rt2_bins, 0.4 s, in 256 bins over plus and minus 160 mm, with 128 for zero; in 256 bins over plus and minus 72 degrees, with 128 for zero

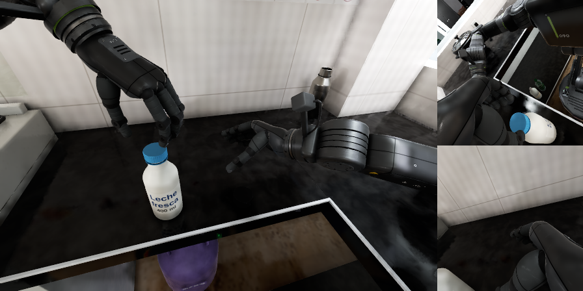R 461 -147 129, 20 80 -57, 97 -22 3, 96, tips 15 -12 123, 21 105 124, 4 107 125, -13 107 122, -27 101 104. L 411 19 231, 0 -1 -100, 51 86 -1, 54, tips 15 -12 124, 21 -82 125, 4 -81 125, -13 -82 122, -28 -84 109. Camera 143 -25 407, 75 -23 -62, -26 -96 3

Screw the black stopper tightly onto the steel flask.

0 156 56 129 132 126 109 0 128 128 128 128 128 128 128 128 128 128 128 128 128 128 128 126 127 140 129 128 157 43 128 138 128 128 118 128 128 117 128 128 118 128 129 121 126
